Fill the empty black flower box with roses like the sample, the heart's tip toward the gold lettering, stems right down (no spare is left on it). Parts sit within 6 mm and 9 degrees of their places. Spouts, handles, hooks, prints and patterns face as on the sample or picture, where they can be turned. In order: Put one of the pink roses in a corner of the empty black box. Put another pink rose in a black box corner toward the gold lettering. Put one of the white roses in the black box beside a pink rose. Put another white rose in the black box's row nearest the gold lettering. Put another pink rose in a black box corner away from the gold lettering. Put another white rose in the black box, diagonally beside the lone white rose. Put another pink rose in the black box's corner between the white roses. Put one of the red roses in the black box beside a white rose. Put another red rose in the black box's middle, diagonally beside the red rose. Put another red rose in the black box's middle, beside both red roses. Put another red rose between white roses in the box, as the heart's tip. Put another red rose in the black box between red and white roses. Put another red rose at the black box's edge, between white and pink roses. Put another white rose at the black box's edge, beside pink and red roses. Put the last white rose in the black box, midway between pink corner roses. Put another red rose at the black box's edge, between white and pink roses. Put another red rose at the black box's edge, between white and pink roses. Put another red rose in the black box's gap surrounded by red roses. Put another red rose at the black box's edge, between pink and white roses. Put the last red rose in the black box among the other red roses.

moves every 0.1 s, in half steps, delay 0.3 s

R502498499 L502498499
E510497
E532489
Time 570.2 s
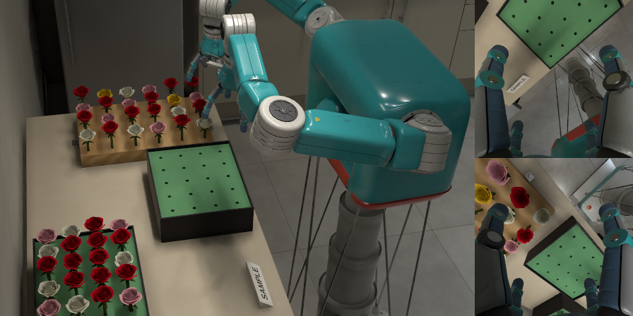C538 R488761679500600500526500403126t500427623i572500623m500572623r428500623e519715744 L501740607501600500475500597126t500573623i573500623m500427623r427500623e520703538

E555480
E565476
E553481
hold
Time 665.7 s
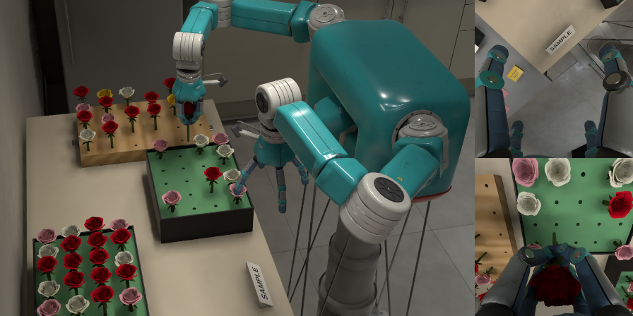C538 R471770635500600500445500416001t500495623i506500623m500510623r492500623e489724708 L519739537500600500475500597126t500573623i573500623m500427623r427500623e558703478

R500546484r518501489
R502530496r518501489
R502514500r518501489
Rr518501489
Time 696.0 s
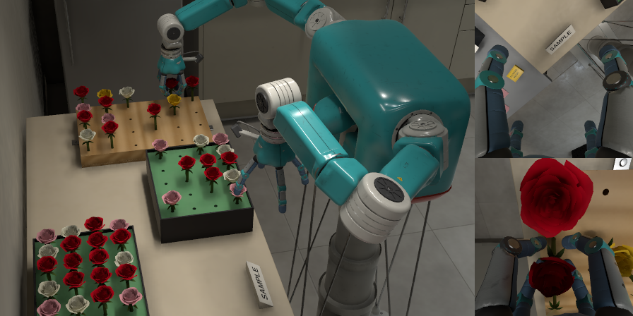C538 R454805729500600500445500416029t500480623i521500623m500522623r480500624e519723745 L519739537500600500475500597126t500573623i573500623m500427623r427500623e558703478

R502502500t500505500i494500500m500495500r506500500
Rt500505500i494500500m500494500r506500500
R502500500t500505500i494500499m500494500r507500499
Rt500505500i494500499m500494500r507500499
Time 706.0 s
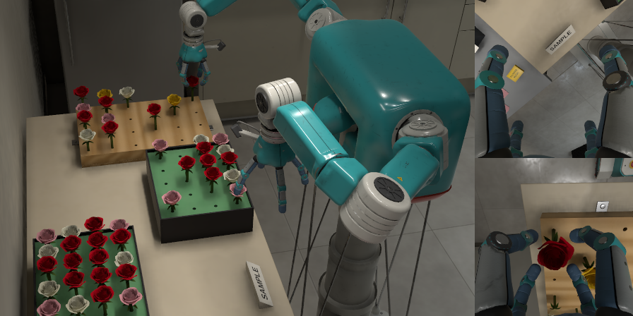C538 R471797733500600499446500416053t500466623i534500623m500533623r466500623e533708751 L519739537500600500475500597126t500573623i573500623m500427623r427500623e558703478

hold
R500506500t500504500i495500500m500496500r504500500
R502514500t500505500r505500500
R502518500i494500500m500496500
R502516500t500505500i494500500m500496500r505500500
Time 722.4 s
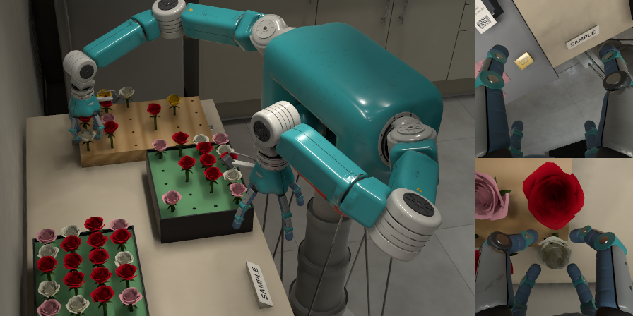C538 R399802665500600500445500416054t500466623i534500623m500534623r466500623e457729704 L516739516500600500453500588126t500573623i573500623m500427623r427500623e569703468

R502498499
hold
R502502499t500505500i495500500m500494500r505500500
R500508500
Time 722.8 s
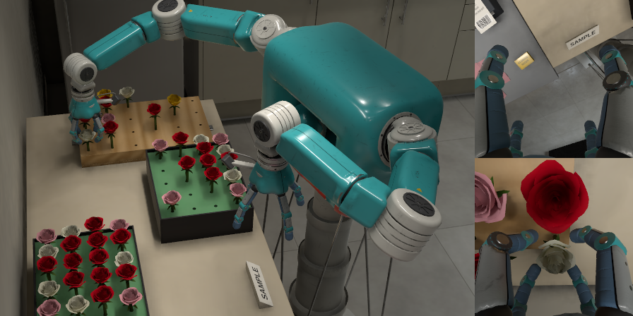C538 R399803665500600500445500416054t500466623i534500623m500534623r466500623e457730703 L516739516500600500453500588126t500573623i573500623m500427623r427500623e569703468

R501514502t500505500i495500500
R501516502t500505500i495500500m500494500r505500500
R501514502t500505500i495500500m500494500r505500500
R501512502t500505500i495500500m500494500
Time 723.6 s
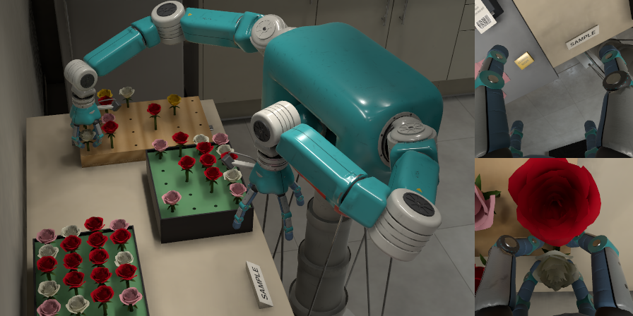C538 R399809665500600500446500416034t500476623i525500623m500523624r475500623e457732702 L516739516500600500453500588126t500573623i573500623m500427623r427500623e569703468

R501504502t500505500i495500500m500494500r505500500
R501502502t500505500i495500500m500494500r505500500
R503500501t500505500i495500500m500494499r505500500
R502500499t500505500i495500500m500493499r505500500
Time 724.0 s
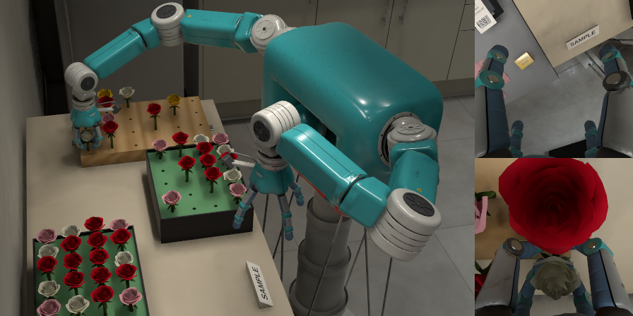C538 R399810665500600500446500416021t500482623i520500623m500517624r480500623e457734702 L516739516500600500453500588126t500573623i573500623m500427623r427500623e569703468

R500500500t500505500i495500500m500494500r505500500
R501500502t500505500i495500500m500495500r505500500
Rt500505500i494500500m500499500r505500500
Rt500502500i494500500m500500499r506500500
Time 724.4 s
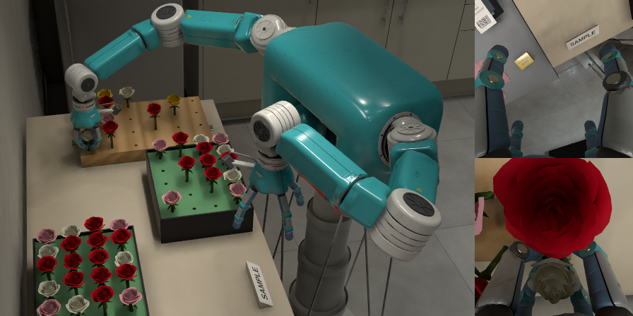C538 R399811665500600500446500416009t500488623i515500623m500510623r485500623e457734702 L516739516500600500453500588126t500573623i573500623m500427623r427500623e569703468

Rt500500499i494500500r506500500
Ri494500499r506500499
R502490499t500504498i495500497m500494497r505500497
R502474499t500509496i488500493m500487494r511500493
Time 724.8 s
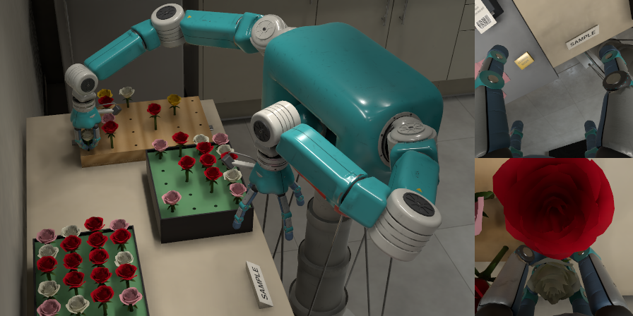C538 R399811665500600500446500416005t500492624i509500624m500510624r491500624e457734702 L516739516500600500453500588126t500573623i573500623m500427623r427500623e569703468

R507448496t500514493i482500488m500481489r518500488
R514420492t500513493i481500487m500480488r519500488e506454519
R525404484r518500488e506444519
R537404476i482500488
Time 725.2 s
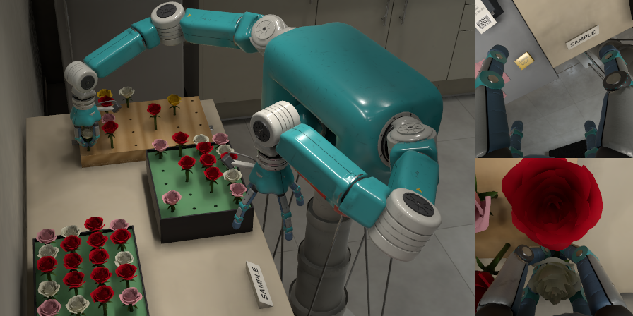C538 R399808665500600500445500416003t500493623i508500624m500509623r492500623e457733702 L516739516501600500453500588126t500573623i573500623m500427623r427500623e569703468

R550410466
R560420456
R571432450
R577444445
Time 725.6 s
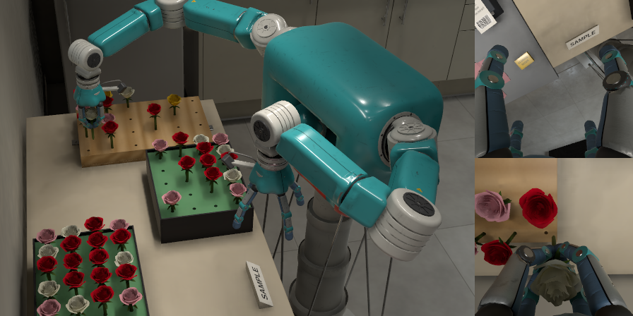C538 R405788661499600500445500416001t500494623i507500623m500509623r493500623e459722707 L516739516500600500453500588126t500573623i573500623m500427623r427500623e569703468

R580456443
R582462442
R585470438499500498500
R587478437i483501489m500480487r517501489
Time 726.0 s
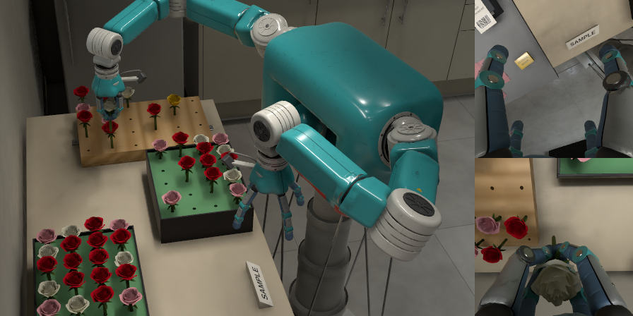C538 R421775649499600500445500416001t500494623i507500623m500509623r493500623e461716709 L516739516501600500453500588126t500573623i573500623m500427623r427500623e569703468

R587482437e480496468
R587486437
R588490436
R588492436
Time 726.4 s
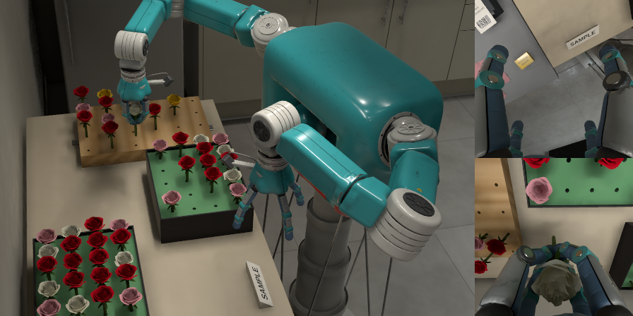C538 R439769635499600500445500416001t500494623i507500623m500509623r493500623e459714706 L516739516501600500453500588126t500573623i573500623m500427623r427500623e569703468

R588496436i483501489r517501489
R588502436i483501489r517501489
R588508436i483502489r517502489 L503498501
R587514437i483502489r517502489
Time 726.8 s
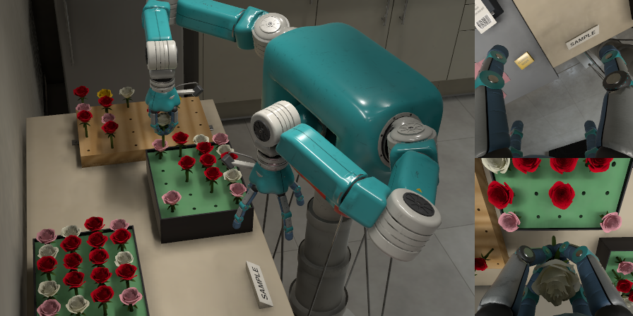C538 R459767621499600500445500416001t500494623i507500623m500509623r493500623e453715695 L516739516500600500453500588126t500573623i573500623m500427623r427500623e568703468

R583526439i484502489r517502489
R579540444t500512493i484502490r517502490
R564554454i484502490r517502490
R543562470i484502490m500480487r517502490
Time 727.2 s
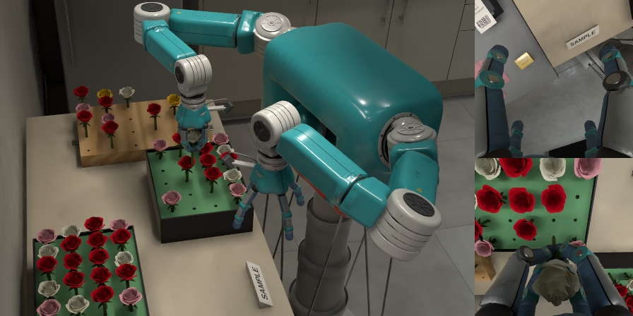C538 R478770607499600500445500416001t500494623i507500623m500509623r493500623e447719675 L517739516500600500453500588126t500573623i573500623m500427623r427500623e569703468

R524556485i484502490r517502489
R511542494t500512492i484502490r517502489
R504524498i484502490r517502489
Ri484502490r517502489
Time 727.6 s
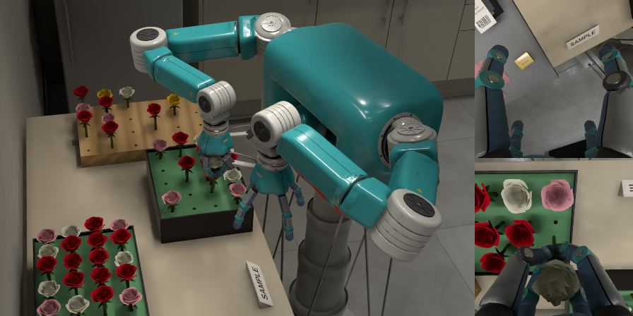C538 R490783598500600500445500416001t500494623i507500623m500509623r492500623e447729657 L517739516500600500453500588126t500573623i573500623m500427623r427500623e569703468

R501498502i484502490r516502490
Ri484502490r516502490
Ri484503490m500479486r516503489
Ri484503490r516503489
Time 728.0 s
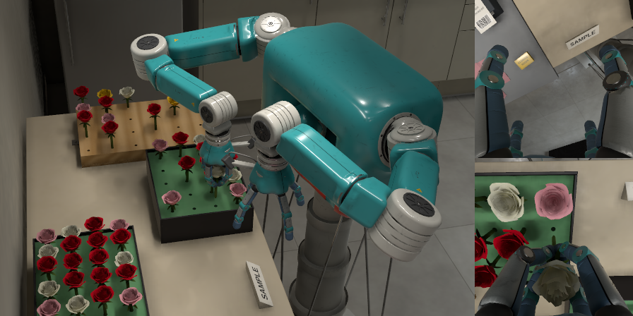C538 R490788597500600500445500416001t500495622i507500623m500509623r493500623e447733655 L516739516500600500453500588126t500573623i573500623m500427623r427500623e569703468

R501500502i484503490r516503489
R501508502i484503490r516503490
R503516501i484503490r516503490
R503522501i484503490r516503490
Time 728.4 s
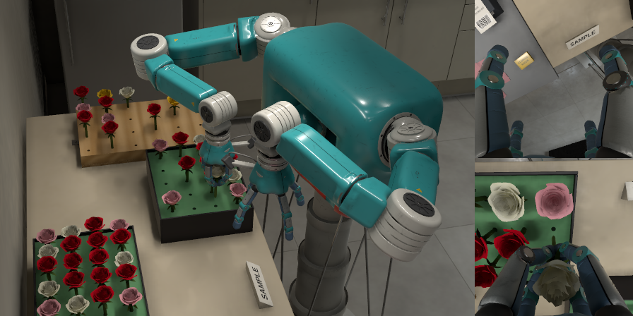C538 R490788598500600500445500416001t500495622i507500623m500509623r493500623e447733656 L517739516500600500453500588126t500573623i573500623m500427623r427500623e569703468

R503526501i484503490r516503490
R501522502i485503490r516503490
R501518502i485503491r516503491
R500516500i485503491r516503491
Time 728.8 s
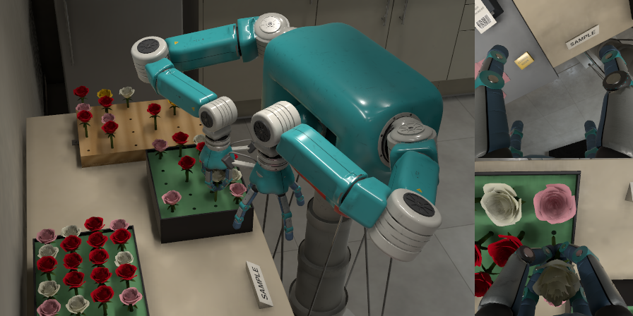C538 R491792598500600500445500416001t500495622i507500623m500509623r493500623e448735656 L517739516500600500453500588126t500573623i573500623m500427623r427500623e569703468

R503518501i485503491r516503491
R504524503i485503491r516503490
R504530503i485503491r516503490
R504532503i485503491r516503490
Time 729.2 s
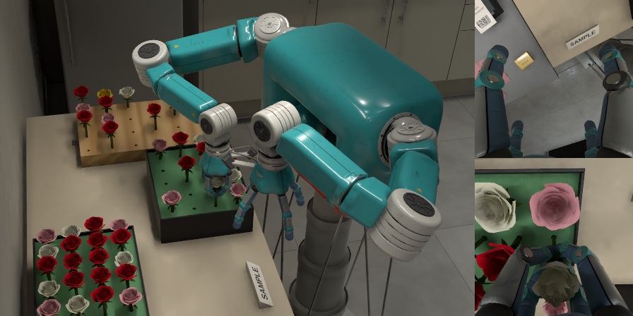C538 R490797598500600500445500416000t500495622i507500623m500508623r492500623e448738656 L517739516500600500453500588126t500573623i573500623m500427623r427500623e569703468

R504532503i485503491r516503491
R504530503i485503491r516503491
R503524501i485504491r516504490
R501514502i485504491r516504490
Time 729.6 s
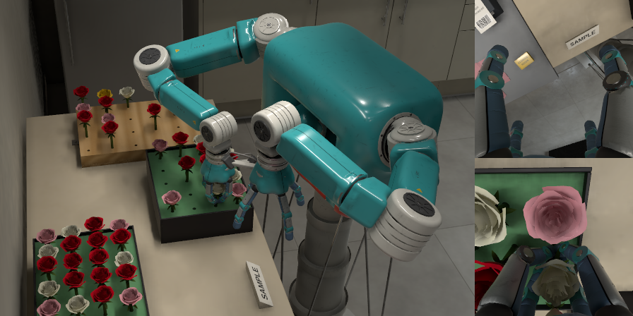C538 R491803598500600500445499416000t500495622i507500623m500508623r493500623e449742657 L517739516500600500453500588126t500573623i573500623m500427623r427500623e569703468

Rt500511493i483500488m500481488r518500488
hold
hold
hold
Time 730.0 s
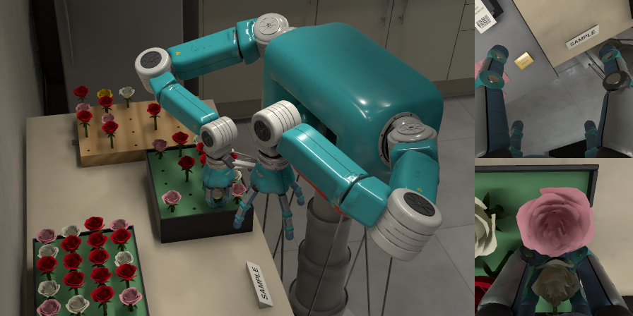C538 R491806598499600499446499416000t500494622i507500623m500508623r493500623e450744657 L517739516500600500453500588126t500573623i573500623m500427623r427500623e569703468

hold
R503506501t500506497i491500495m500490495r509500495
R503502501t500500501i499500500m500499500r501500500
R503498501t500498500i501500500m500501500r499500500
R503496501t500497500i503500500m500503500r498500500e498492496
R503492501t500496499i504500499m500503499r497500499
R503488501t500492500i508500500m500508500r492500500
R503486501t500484500i516500500m500516500r483500499
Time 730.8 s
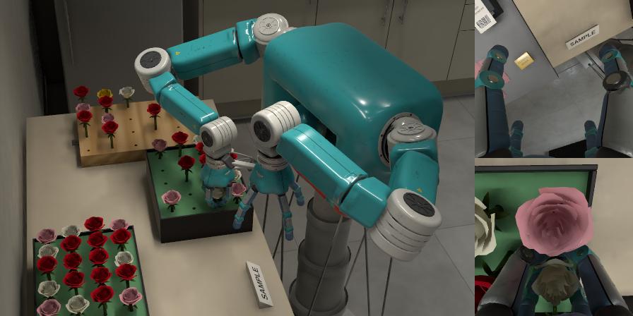C538 R491806598500600500445499416003t500493623i508500623m500510623r491500623e450744657 L517739516500600500453500588126t500573623i573500623m500427623r427500623e569703468

R501486502t500477501i522500501m500522501r477500501
R501486502m500517500r482500500
R503484501t500488500
R502484499t500493500i506500500
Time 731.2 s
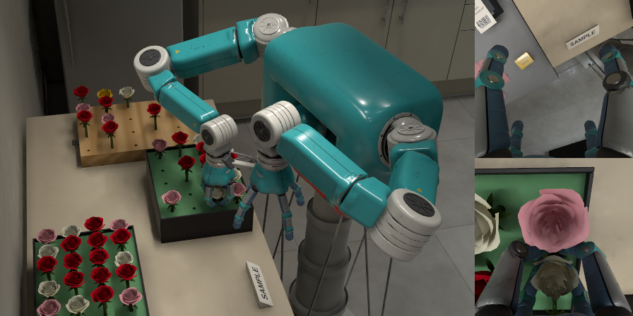C538 R491804598500600500445500416019t500485623i515500623m500516623r484500623e449742657 L517739516500600500453500588126t500573623i573500623m500427623r427500623e569703468

R500482500t500497500
R501480502t500500499
R501480502t500502500
R503476501
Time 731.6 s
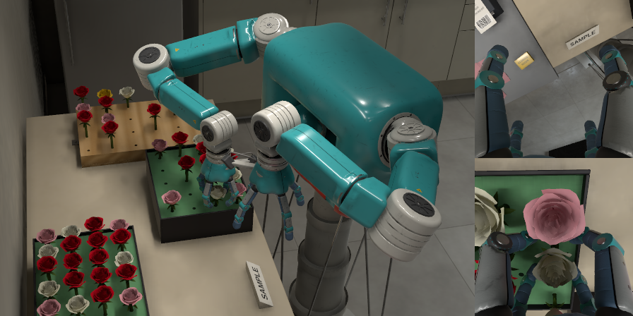C538 R491801598500600500445500416054t500466623i532500623m500533623r467500623e449741656 L517739516500600500453500588126t500573623i573500623m500427623r427500623e569703468

R503468501
R500450500
R497436504
R479434516
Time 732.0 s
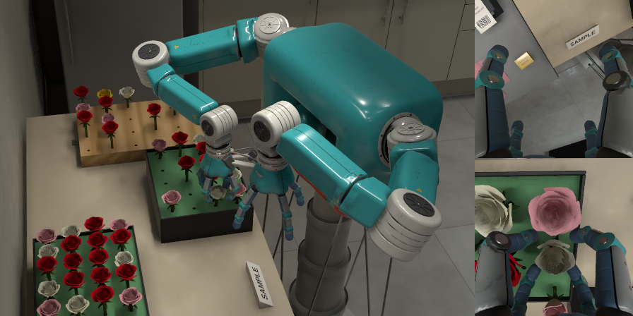C538 R491797598500600500445500416054t500466623i534500623m500533623r466500623e448738656 L516739516500600500453500588126t500573623i573500623m500427623r427500623e569703468

R458440532
R435456549
R423472560
R418484567
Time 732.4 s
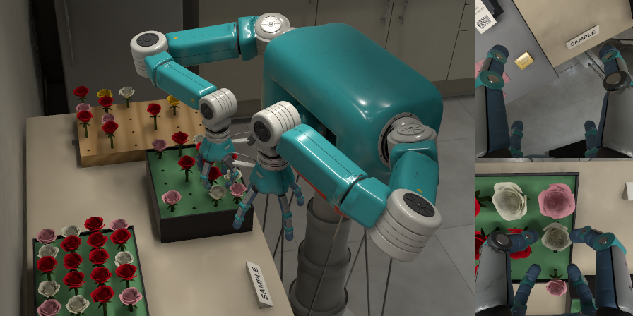C538 R489785599500600500445499416053t500467623i534500623m500533623r466500623e447730658 L517739516500600500453500588126t500573623i573500623m500427623r427500623e569703468

R420490571
R422494574
R425494575
R429498579
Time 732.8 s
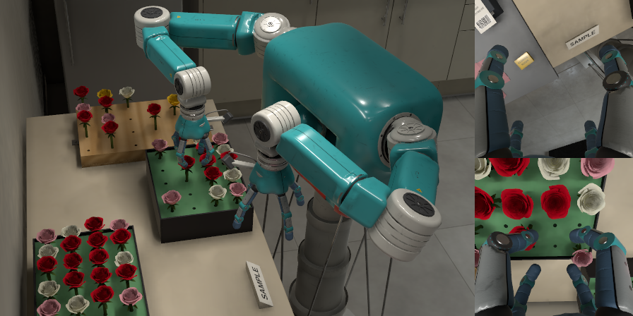C538 R473778612500600500445500416053t500467623i534500623m500533623r466500623e448723680 L516739516500600500453500588126t500573623i573500623m500427623r427500623e569703468

R433500582
R435502585
R438502588
R442502591
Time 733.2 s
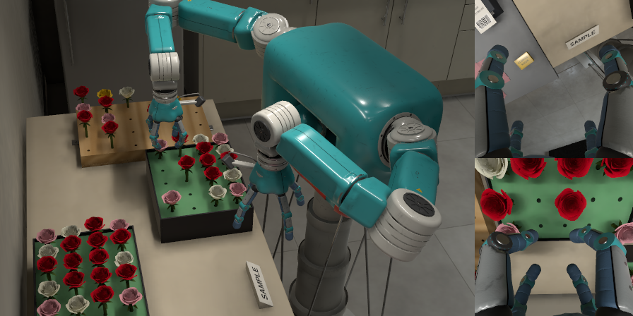C538 R456777628500600500445500416053t500467623i534500623m500533623r466500623e455718701 L516739516500600500453500588126t500573623i573500623m500427623r427500623e569703468

R446504593
R450506593
R454506596
R459506600
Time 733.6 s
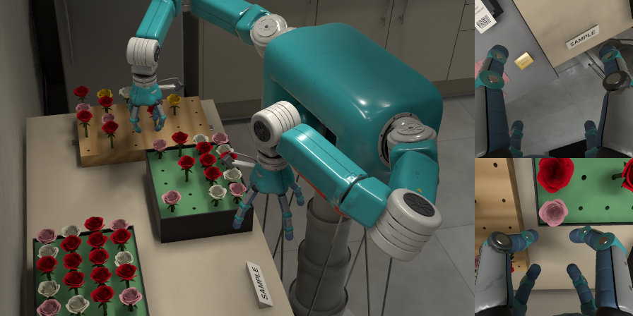C538 R442778648500600500445500416053t500467623i534500623m500533623r466500623e466712715 L517739516500600500453500588126t500573623i573500623m500427623r427500623e569703468

R463508600
R468510601
R471510602
R476512602
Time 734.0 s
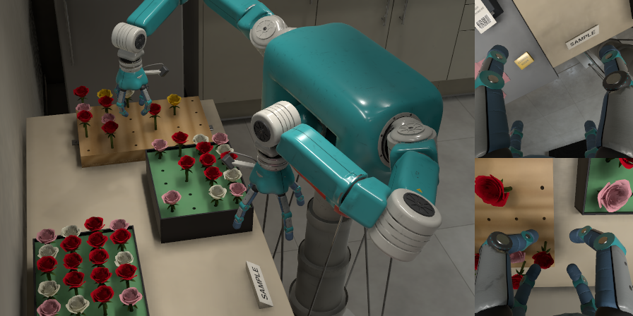C538 R431780669500600500445500416053t500467623i534500623m500533623r466500623e476707723 L517739516500600500453500588126t500573623i573500623m500427623r427500623e569703468

R479514605
R484518604
R487522605501500502500
R490530599
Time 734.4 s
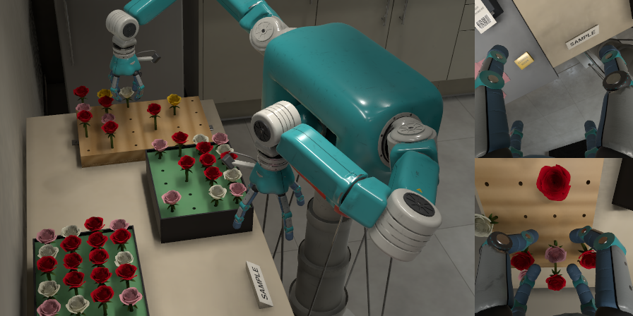C538 R425783692500600500445500416053t500467623i534500623m500533623r466500623e482703727 L517739516500600500453500588126t500573623i573500623m500427623r427500623e569703468

R494540585
R498554556
R500562525
R499552507
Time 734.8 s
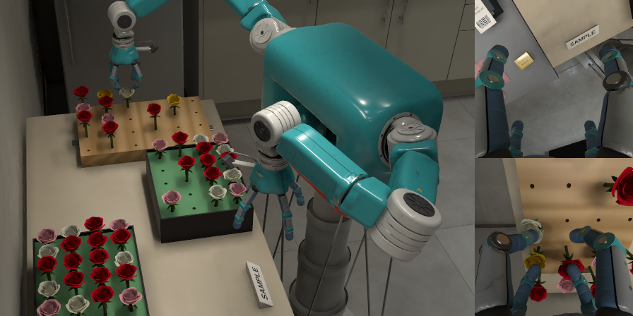C538 R421789715500600500445500416053t500467623i534500623m500533623r466500623e485702729 L517739516500600500453500588126t500573623i573500623m500427623r427500623e569703468

R500532500
R502514499
hold
hold
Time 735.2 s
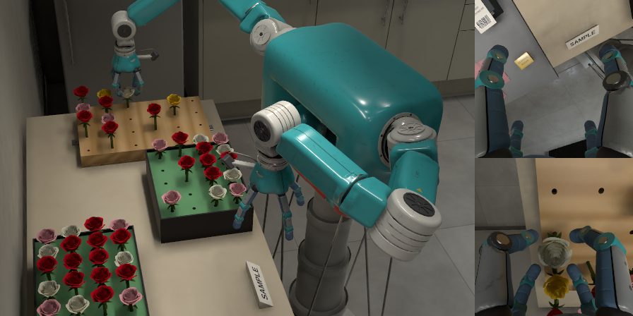C538 R421801723500600500445500416053t500467623i534500623m500533623r466500623e482708728 L516739516500600500453500588126t500573623i573500623m500427623r427500623e569703468

hold
R502506499t500505500i495500500m500495500r504500500e493498495
R504514498e494504497
R501516497t500505500i495500500r504500500e494508497
